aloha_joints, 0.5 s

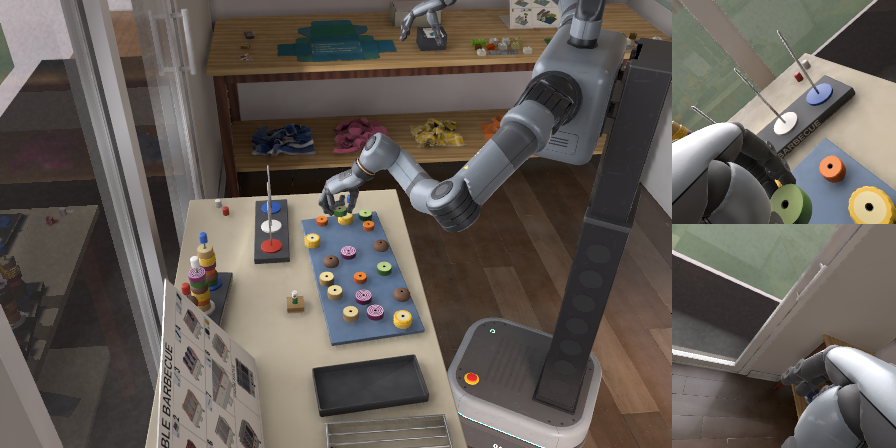R joints 50 92 -32 109 -98 71 -146, 541 -270 393, 0 0 -100, 100 0 0, 96, tips 17 -13 122, 29 106 123, 6 107 125, -18 107 121. L joints 23 61 -52 114 17 -74 90, 548 268 98, 1 0 -100, -89 -46 -1, 33, tips 17 -21 124, 26 -70 125, 6 -70 124, -13 -41 60. Torso joints 734. Base. Camera -119 1554 1121, 38 -71 -60, -89 -46 -1
[0.400, 1.070, -0.908, 1.989, 0.290, -1.287, 1.563, 0.34, 0.017, -0.021, 0.124, 0.026, -0.070, 0.125, 0.006, -0.070, 0.124, -0.013, -0.041, 0.060, 0.874, 1.605, -0.553, 1.904, -1.712, 1.247, -2.544, 1.00, 0.017, -0.013, 0.122, 0.029, 0.106, 0.123, 0.006, 0.107, 0.125, -0.018, 0.107, 0.121, 0.734, 0.000, 0.000, 0.000]

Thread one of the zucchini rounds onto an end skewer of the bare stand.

[0.714, 0.916, -0.898, 1.648, 0.493, -1.288, 1.355, 0.18, 0.017, -0.027, 0.123, 0.026, -0.066, 0.125, 0.006, -0.068, 0.123, -0.013, -0.042, 0.059, 0.872, 1.605, -0.553, 1.905, -1.713, 1.244, -2.543, 1.00, 0.017, -0.013, 0.122, 0.029, 0.106, 0.124, 0.006, 0.107, 0.125, -0.018, 0.107, 0.121, 0.735, 0.000, 0.000, 0.000]
